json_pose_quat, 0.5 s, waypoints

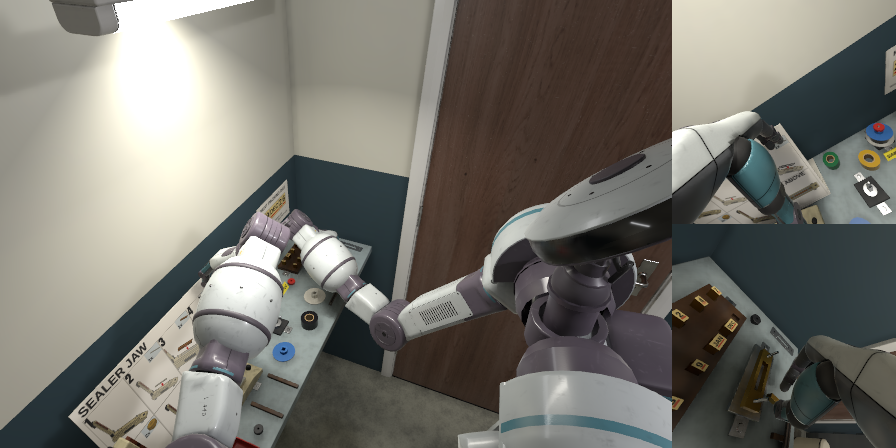R 583 -530 903, -38 10 -92, -26 -97 0, 6, tips 21 39 153, 24 77 155, 9 54 93. L 688 -95 1150, 0 0 -100, -100 0 0, 119, tips 21 13 152, 30 -130 154, 6 -130 154. Base. Camera 224 475 1884, 26 -75 -60, -94 -34 1
{"right": {"position": [0.583, -0.530, 0.903], "rotation": [0.026, -0.971, 0.128, 0.200], "gripper": 0.006, "thumb": [0.021, 0.039, 0.153], "index": [0.024, 0.077, 0.155], "middle": [0.009, 0.054, 0.093]}, "left": {"position": [0.688, -0.095, 1.150], "rotation": [0.000, 0.707, -0.707, 0.000], "gripper": 0.119, "thumb": [0.021, 0.013, 0.152], "index": [0.030, -0.130, 0.154], "middle": [0.006, -0.130, 0.154]}, "base": [0.000, 0.000, 0.000]}

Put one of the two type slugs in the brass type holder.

{"right": {"position": [0.581, -0.530, 0.880], "rotation": [0.024, -0.972, 0.113, 0.203], "gripper": 0.007, "index": [0.024, 0.078, 0.155], "middle": [0.009, 0.055, 0.092]}, "left": {"position": [0.687, -0.095, 1.151]}}
